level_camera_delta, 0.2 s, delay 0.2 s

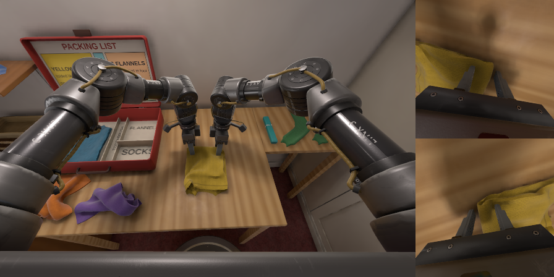R 46 607 418, -7 98 -21, 4 -21 -98, 44. L -69 607 421, 8 98 -20, -3 21 98, 44. Base. Head 0 52. Camera 626, 0 79 62, 100 0 0

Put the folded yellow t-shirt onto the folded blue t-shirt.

R500500497500500500491 L500500497500500500491 B500500500
